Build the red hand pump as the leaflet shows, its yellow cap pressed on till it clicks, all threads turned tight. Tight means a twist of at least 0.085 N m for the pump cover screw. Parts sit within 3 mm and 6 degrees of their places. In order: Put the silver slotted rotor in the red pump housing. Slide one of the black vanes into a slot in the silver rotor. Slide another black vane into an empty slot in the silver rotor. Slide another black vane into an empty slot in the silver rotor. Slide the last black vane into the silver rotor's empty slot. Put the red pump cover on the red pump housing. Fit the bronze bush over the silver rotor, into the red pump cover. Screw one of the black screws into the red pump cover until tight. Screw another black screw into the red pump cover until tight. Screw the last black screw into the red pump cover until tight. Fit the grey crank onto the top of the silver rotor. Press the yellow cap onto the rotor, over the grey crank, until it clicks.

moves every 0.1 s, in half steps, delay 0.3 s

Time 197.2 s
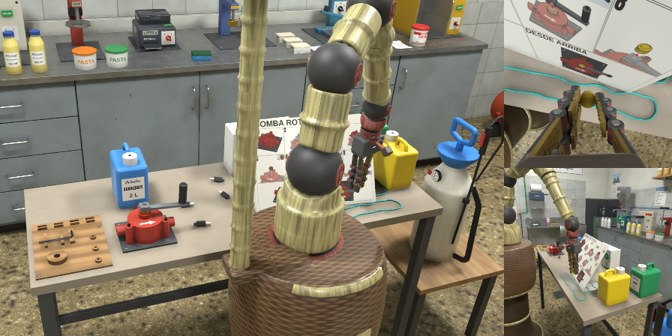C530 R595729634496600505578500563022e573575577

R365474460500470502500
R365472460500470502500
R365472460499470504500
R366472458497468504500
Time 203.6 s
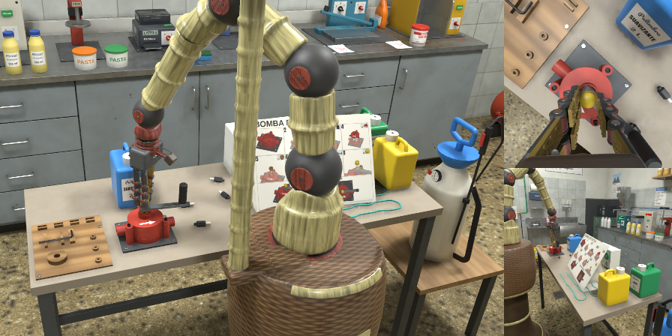C530 R435722586492600504541500591022e495570551

hold
hold
R502518498
R502512498
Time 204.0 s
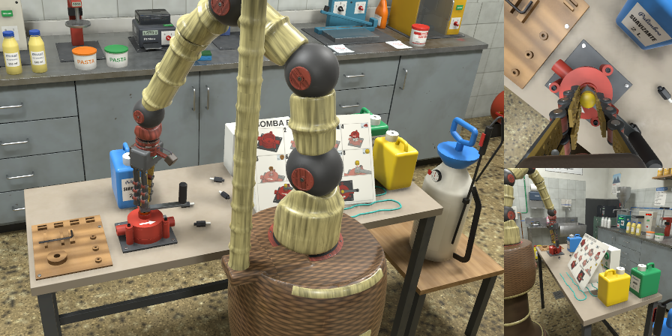C530 R435722586491600504541500591022e495570551

R502506498
R502500498
R502494498
R502488498
hold
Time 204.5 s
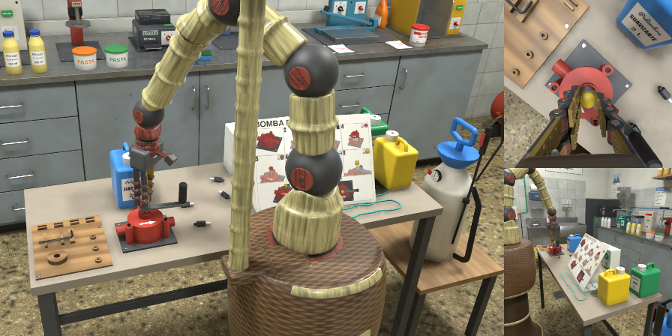C530 R435722586492600504541500591022e495570551

R504488499
R504488499
hold
hold
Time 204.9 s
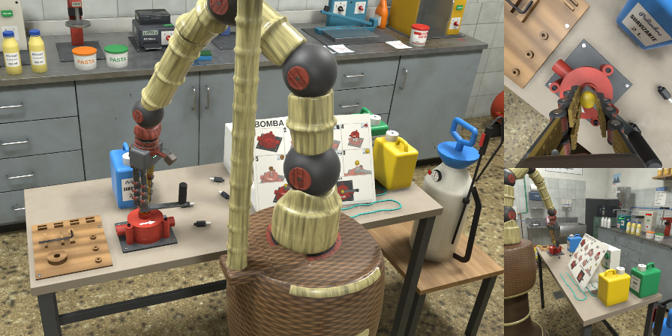C530 R435722586492600504541500591022e496569551

R502492498
R502494498
R502498498
R502500498
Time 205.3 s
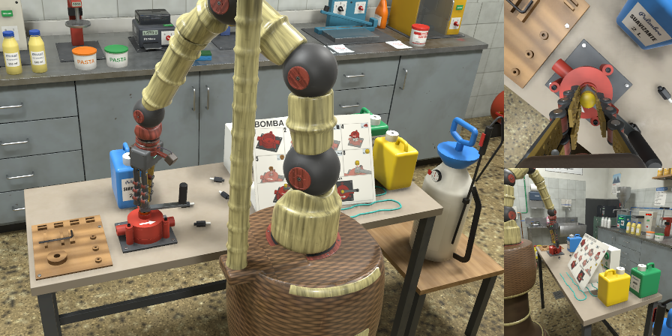C530 R436722586492600504540500591022e496569551

hold
R502498498500500500524
hold
hold
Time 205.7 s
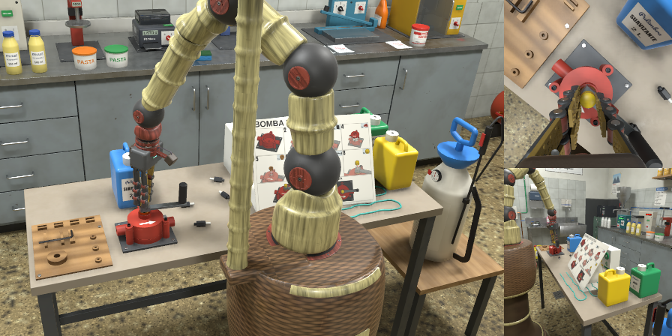C530 R435722586492600504540500591022e495569551

hold
hold
hold
hold
R504496499
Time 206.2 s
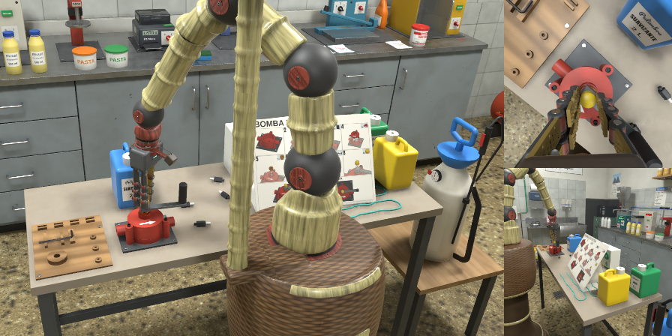C530 R435722586492600504540500591029e495569551

R504494499
R504484499
R502472498
R502462498
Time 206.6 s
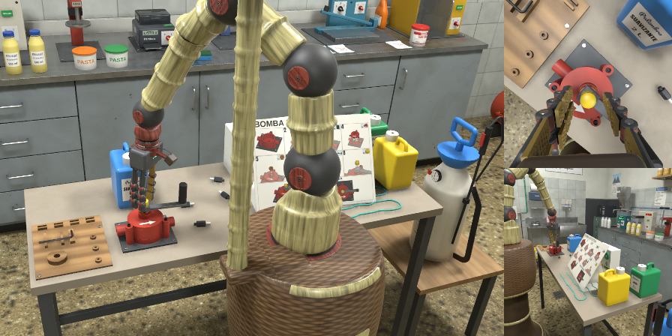C530 R435722586492600504540500592046e495569551

R502458498500500500524
R502444498
R502430498
R502416498
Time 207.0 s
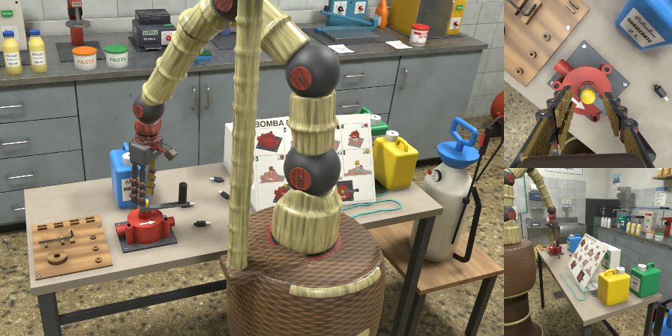C530 R436717586492600504540500591046e498567549

R504418499500500500500
R502428498
R502446498
R502470498
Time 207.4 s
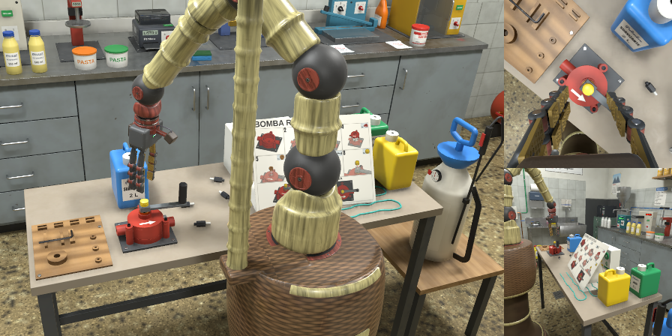C530 R436704585492600504540500592062e504561545

R502486500
hold
hold
hold
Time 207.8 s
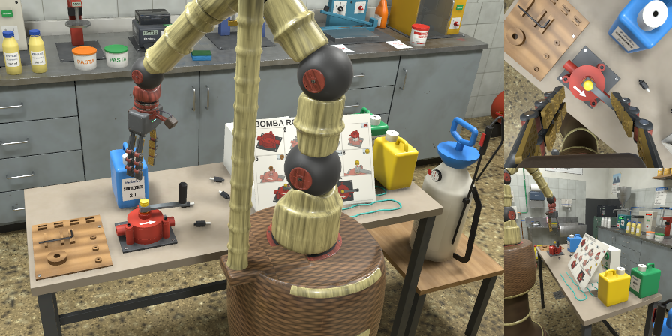C530 R436695585491600504540500592070e510557542

hold
hold
hold
hold
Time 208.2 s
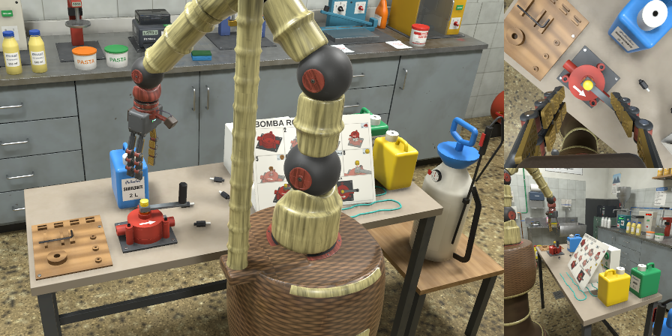C530 R436695586492600504540500591070e510557542

hold
hold
hold
hold
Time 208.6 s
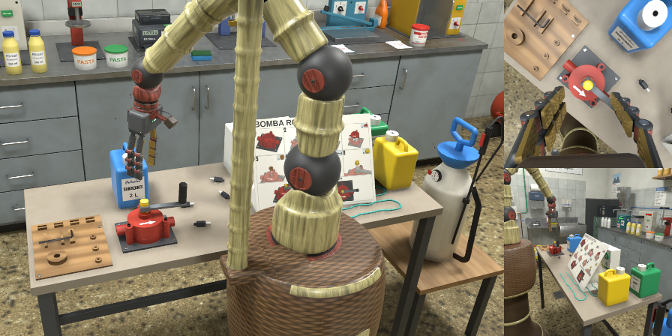C530 R436695585492600504540500591070e510557542

done
